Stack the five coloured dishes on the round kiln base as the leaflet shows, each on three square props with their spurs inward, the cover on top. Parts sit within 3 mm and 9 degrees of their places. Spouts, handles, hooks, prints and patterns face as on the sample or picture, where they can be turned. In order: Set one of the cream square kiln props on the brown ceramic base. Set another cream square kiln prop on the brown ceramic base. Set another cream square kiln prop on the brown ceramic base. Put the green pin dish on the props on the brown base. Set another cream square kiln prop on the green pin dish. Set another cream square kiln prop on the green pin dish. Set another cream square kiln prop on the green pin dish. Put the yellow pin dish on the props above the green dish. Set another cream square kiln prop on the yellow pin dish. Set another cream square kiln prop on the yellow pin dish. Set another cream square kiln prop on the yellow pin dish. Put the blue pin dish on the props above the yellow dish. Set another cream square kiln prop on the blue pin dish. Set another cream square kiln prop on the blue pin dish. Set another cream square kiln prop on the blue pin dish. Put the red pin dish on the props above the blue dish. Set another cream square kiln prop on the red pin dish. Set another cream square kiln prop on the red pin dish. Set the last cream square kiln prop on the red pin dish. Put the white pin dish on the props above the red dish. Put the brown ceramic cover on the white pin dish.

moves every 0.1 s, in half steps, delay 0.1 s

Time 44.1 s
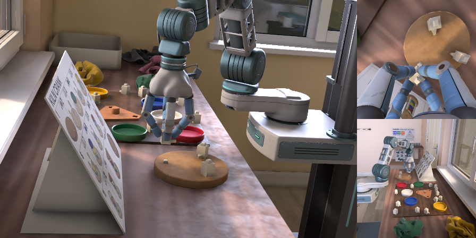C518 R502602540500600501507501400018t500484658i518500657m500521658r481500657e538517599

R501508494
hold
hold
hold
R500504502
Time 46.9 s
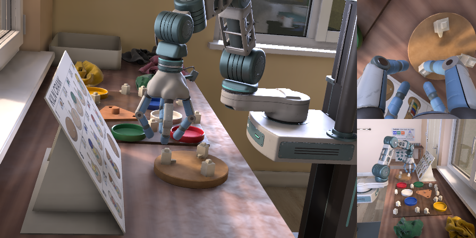C518 R499603545500600500510500401051t500465657i534500657m500535657r466500657e538517601

R447498600500484500500
R448506602502482498500t500501500
R448506600502482500500
R448508602500484500500
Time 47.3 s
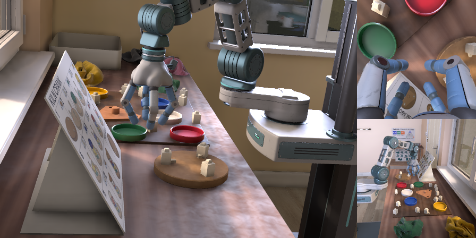C518 R488603566500600500522500402052t500465657i535500657m500535657r465500657e535515615

R447510598500484500500
R454514585500488500500
R464516568502492500500
R478518544
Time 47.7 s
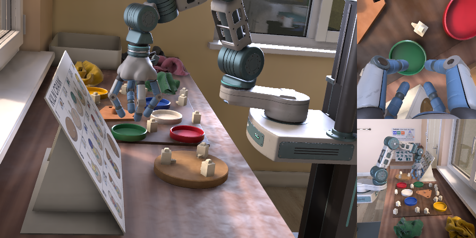C518 R478605585500600499532499405051t500465657i535500657m500535657r465500657e532515625

R488518523
R497510506500500502500
R500502502
R500500500
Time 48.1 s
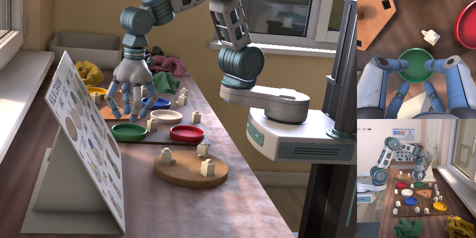C518 R475608590500600500533500406051t500465657i535500657m500535657r465500657e530516628

hold
hold
Rt500497501i505500502m500503501r495500502
Rt500483505i522500505m500517505r481500504
Rt500466505i559500499m500536505r449500501
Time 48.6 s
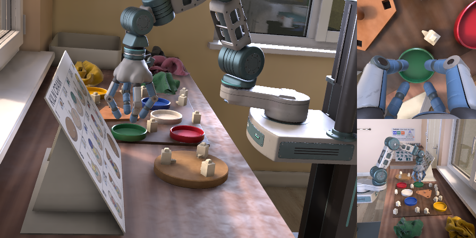C518 R475608590500600500533500406052t500465657i536500658m500536658r465500658e531516628

Rt500455501i573500487m500550500r425500486
Rt500460496i559500482m500542496r437500482
Rt500474495m500527495
Ri515500490m500512496r485500490
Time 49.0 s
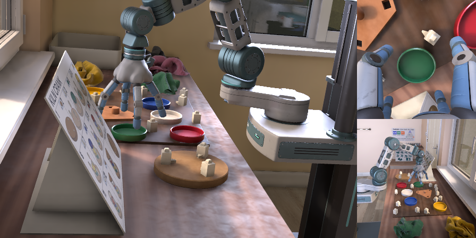C518 R475608590500600500533500406131t500425662i596500657m500575662r407500657e531516628

Ri512500491r490500492
Rr492500494
R500506500t500512500m500489500r494500495
R500520500m500488500
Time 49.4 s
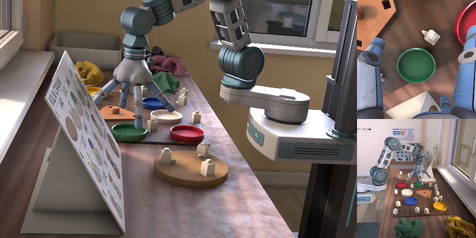C518 R475608590500600500533500406161t500407658i622500640m500593658r379500641e531516628

R500536500t500510499m500489500
R498548500t500509499m500490499
R498548500t500510499m500489499
R500538500t500511500m500489500
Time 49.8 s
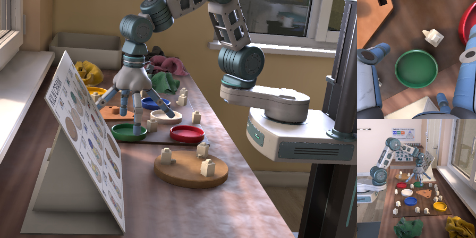C518 R475615590500600500533500406140t500421658i624500638m500580658r376500638e528517626

R500522500t500512500m500488500
Rt500512500m500488500
R500502500t500512500m500488500
Rt500512500m500488500
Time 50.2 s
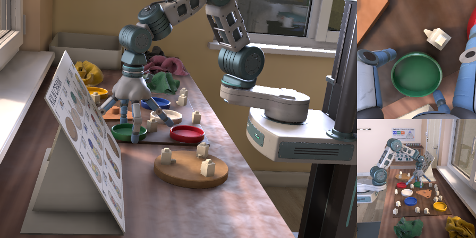C518 R475620590500600500533500406111t500436658i624500638m500565658r376500638e527519625

Rt500501500m500494500
Rt500502500
R500494500t500505499i497500503m500490499r504500503
R500488500t500509499i493500506m500487499r507500506
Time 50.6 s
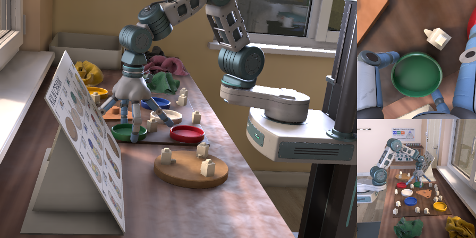C518 R475620590500600500533500406099t500442658i624500638m500560658r376500638e527519625

R500472500i493500506
R500454500t500510499i493500506m500486498r507500505
R511438493i493500505r507500505
R532432479500502500500i493500505r507500505
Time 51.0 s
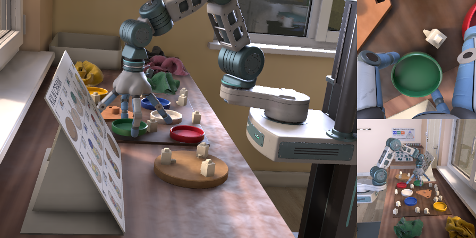C518 R475615590500600500533500406097t500443657i617500644m500559658r383500644e529517626

R557442462500506498500i493500505m500486499r507500505
R574464451500510498500i493500505r507500505
R583482442500512500500i494500504r507500504
R584490435500514500500i498500501r507500504
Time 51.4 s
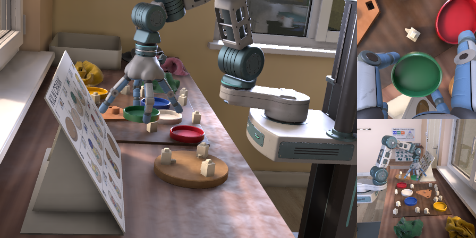C518 R486603583500600500529500404097t500443657i609500650m500559657r391500650e537513627

R579492428500514498500i501500499r506500503
R573494423500512498500i500500499r506500503
R568494417500512498500i498500501r505500502
R562492412500512500500i495500503r504500502
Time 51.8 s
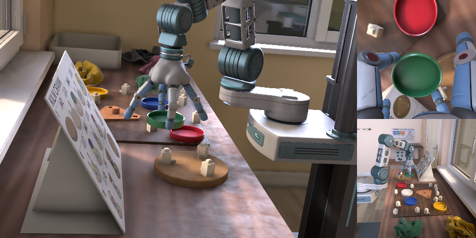C518 R502602568500600500519500402097t500443657i607500651m500559657r399500654e543511622

R553492410500512500500i494500503
R547494411500512498500
R540500420500510498500
R530506433500506500500i497500501
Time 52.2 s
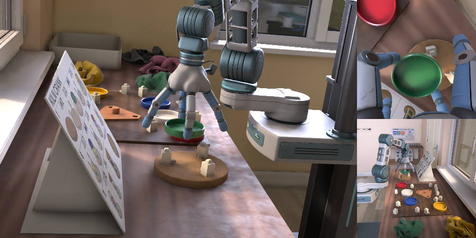C518 R514600549500600500510500400097t500443657i601500654m500559657r403500656e545512610

R520512454
R512514475
R505512489
hold
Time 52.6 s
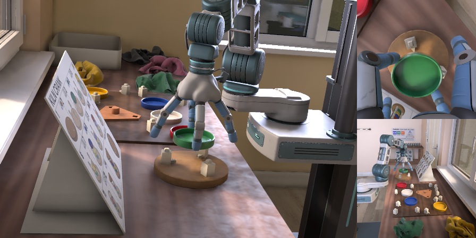C518 R519603539500600501507501400097t500443657i598500656m500559658r403500656e546514601

hold
hold
R500504502
R500510502
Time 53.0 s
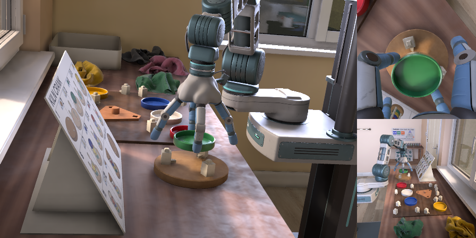C518 R519603538500600500507500400097t500443657i598500656m500559658r403500656e546514601

R500518502
R500524502
R500526502e492510499
R500524500
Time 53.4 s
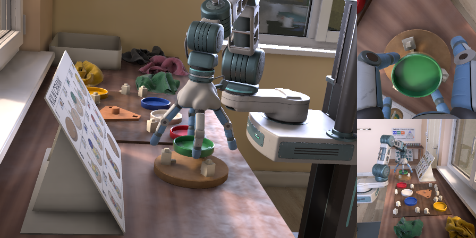C518 R519607539500600500507500400097t500443657i598500656m500559658r403500656e545515600

R500522500
R500522500
R500520502
R500516502
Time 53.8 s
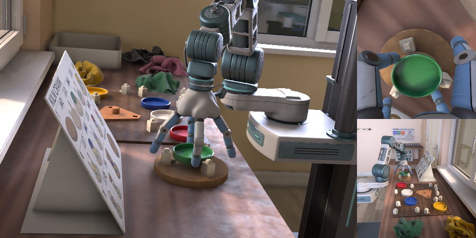C518 R519613539500600500507500400097t500443657i598500656m500559658r403500656e544516599

R500508500
hold
hold
hold
R500500500t500508499
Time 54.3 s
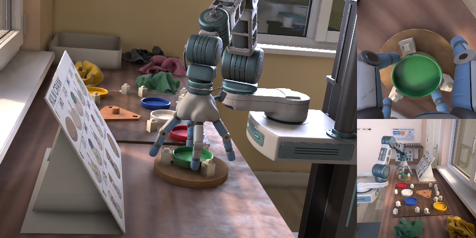C518 R519614539500600500507500400097t500443657i598500656m500559658r403500656e543517598

Rt500497501i504500498m500497501r496500498
Rt500476500i512500493m500523500r488500493
Rt500457495i519500487m500546492r480500487
Rt500445483i520500486m500551486r480500485
Rt500461483m500544481r486500489
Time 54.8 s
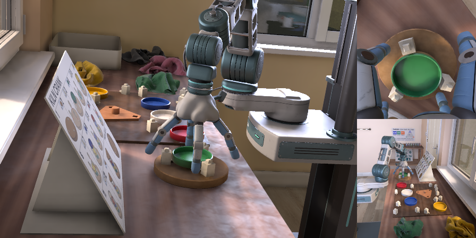C518 R519614539500600500507500400159t500411656i611500647m500588656r389500648e543517598

Rt500478487m500525486
Rt500491494
hold
R500498500t500508504i494500503m500494503r507500504
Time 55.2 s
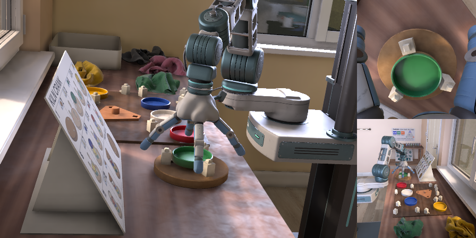C518 R519615539500600500507500400161t500379640i621500640m500620641r379500640e543517598

R500490500t500513509i488500508m500488508r513500509
R496478500t500513508i488500508m500488508r513500509
R491458507t500512508i488500508m500489508r511500508
R484444520t500513509i489500507m500489507r512500508
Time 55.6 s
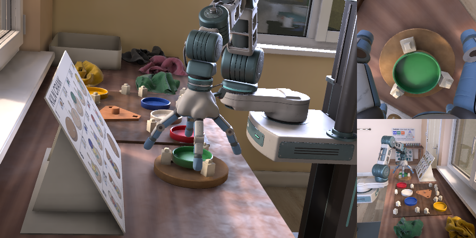C518 R519611539500600500507500400161t500392648i610500647m500610647r391500648e544516599

R473450549500494500500t500511508i486500509m500486509r514500509
R462466580500486500500t500511505i488500507m500486507r514500506
R457484599500480500500t500514503i488500505m500487505r514500504
R458496605500476500500t500513501i488500502m500488502r513500501
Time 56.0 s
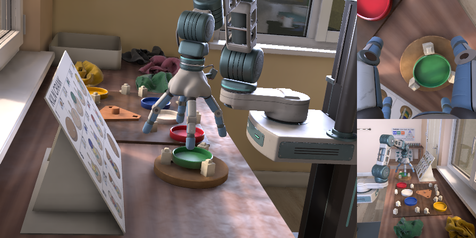C518 R512602551500600500514500401161t500406657i596500656m500595656r406500657e544513609

R458502605502476500500t500512500i488500501m500486501r512500500
R456504607502476500500t500511500i488500500m500488500r511500500
R456506607502476500500t500511500i488500500m500489500r511500500
R458506605500474500500t500512500i489500500m500489500r511500500
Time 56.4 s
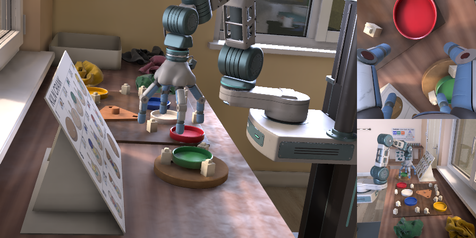C518 R503603573500600500531500405138t500423658i581500658m500580658r421500658e544510624

R458506603500474500500t500511500i489500500m500489500r511500500
R460508600500476500500t500511500i489500500m500489500r511500500
R466512588502484500500t500512500i489500500m500489500r511500500
R473516571502490500500t500512500i489500500m500489500r511500500
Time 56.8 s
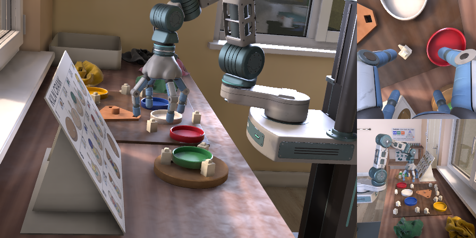C518 R495604592500600499546499411114t500435658i570500658m500568658r433500658e544510636

R482518546t500512500i489500500m500489500r511500500
R490518523t500512500i489500500m500489500r512500500
R497510508t500512500i488500500m500488500r512500500
Rt500513500i488500500m500488500r512500500
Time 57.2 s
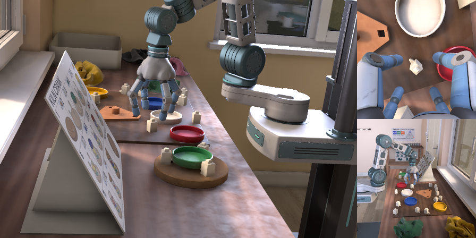C518 R491608603501600500550500414086t500450658i557500658m500556658r445500658e543510640

R500500500t500508500i488500500m500488500r513500500
Rt500506500i487500500m500487500r512500500
Rt500503500i489500500m500494500r506500500
Ri494500500m500494500r505500500
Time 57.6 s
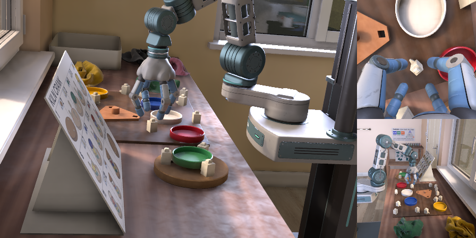C518 R491608603500600500550500414060t500463658i543500658m500542658r460500658e543510640

Rt500503499i497500499m500496499r504500499
Rt500501500i498500500r502500500
hold
Ri499500500
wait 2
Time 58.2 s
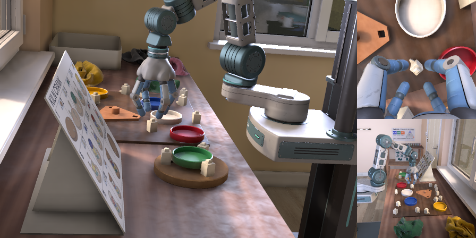C518 R491608603500600500550500414051t500465658i535500658m500535657r465500658e543510640

R500510500500498500500t500506500i495500500m500496501r506500500
R500520500
R500532500t500506500i495500500m500496500r506500500
R500538500t500506500i495500500m500494500r506500500
R500534500t500506500i495500500m500494500r506500500
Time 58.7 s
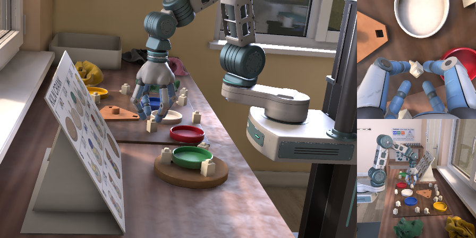C518 R491611603500600500551500414043t500470658i531500658m500532658r469500658e542511639

R500524500t500506500i495500500m500494500r506500500
R500512502t500506500i495500500m500494500r506500500
Rt500506500i495500500m500494500r506500500
R500500500t500506500i495500500m500494500r506500500
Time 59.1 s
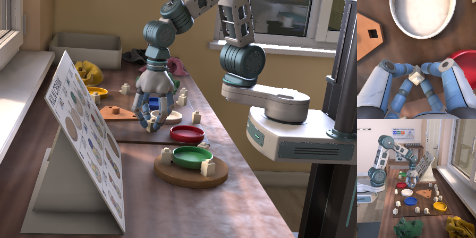C518 R491617603500600500551500414028t500478658i525500658m500525658r477500658e539512638

Rt500506500i495500500m500494500r506500500
Rt500501499i495500500m500499499r501500499
Rt500502499i499500500m500497499r503500499
Rt500507497i494500497m500491496r509500496
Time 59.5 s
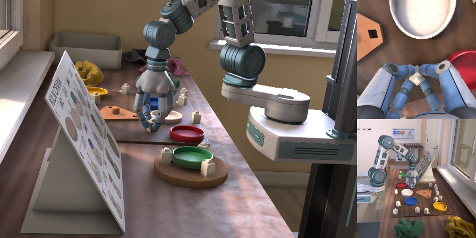C518 R491617603500600500551500414021t500482658i520500658m500522659r480500659e540512638

R500498500t500510495i489500494m500485493r515500493
R500490500t500510496m500486494r514500494
R500480500t500509496r513500494
R502460498
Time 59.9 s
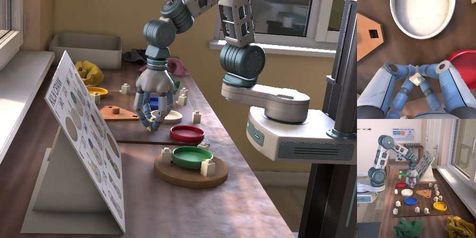C518 R491617603500600500551500414019t500483658i519500657m500521658r482500658e540511638

R503444494
R515436468
R526438441t500510495i489500494m500485493r514500493
R538452418500498500500t500511495i487500494m500484492r516500492
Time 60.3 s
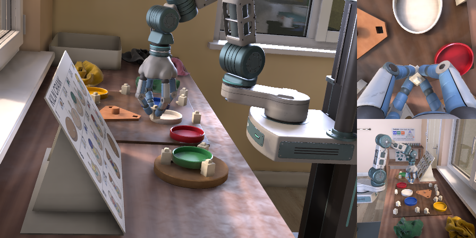C518 R493605599500600500551500414019t500483658i519500657m500521658r482500658e544510640

R545468407t500512494i486500493m500482491r517500491
R547482401500498500500
R546486399500496500500
R548488399t500510495i488500494m500485493r515500493
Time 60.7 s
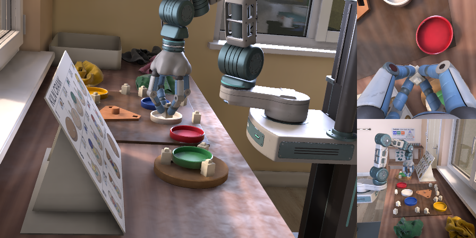C518 R502598579499600500552500415018t500484658i519500657m500521658r482500658e547509633

R548488399t500508496i490500495m500487494r512500494
R548488399500498498500
R548490399t500510495i489500494m500485493r514500493
R546490399498498500500t500509496i490500495m500487494r513500494
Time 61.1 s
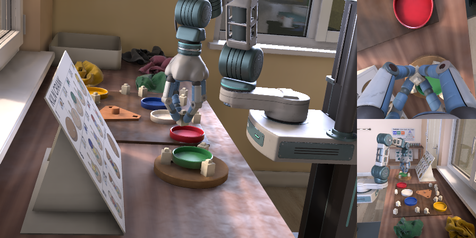C518 R511596561500600501553500415019t500483658i519500657m500521658r482500658e546510620

R546488399498496500500i490500496
R547488403e501518432
R545492407500498500500
R539500422
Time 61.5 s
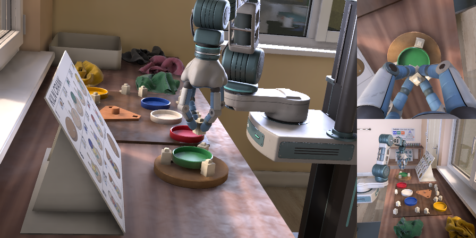C518 R522593537500600500555500417019t500483658i520500657m500521658r482500658e547513605

R530506437
R518510460
R508512481
R503508494
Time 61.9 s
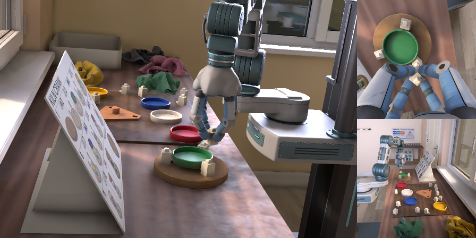C518 R528595526500600501555501417019t500483658i520500657m500521658r482500658e548516593

hold
R500500500
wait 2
R500504500
R498512502
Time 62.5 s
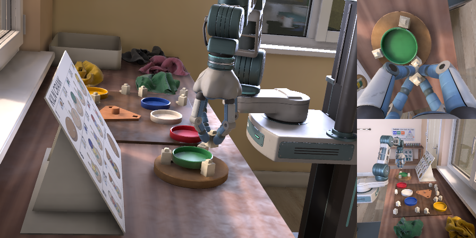C518 R528596525500600500555500417019t500483658i520500657m500521658r482500658e548516593

R498524502500498500500
R496532502
R498532502500498500500
R498528502
